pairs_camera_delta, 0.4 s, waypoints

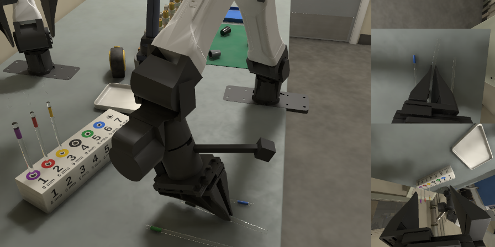R -300 -171 716, 32 93 16, 80 -35 48, 75. L 65 143 587, 32 83 45, -43 55 -71, 7. Camera 491, 0 -79 -61

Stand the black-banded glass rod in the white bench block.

R: position x=+0 y=+0 z=+0 | L: position x=-57 y=-49 z=-9 rotation rx=-4.2 ry=-15.8 rz=+14.3 grip=-7
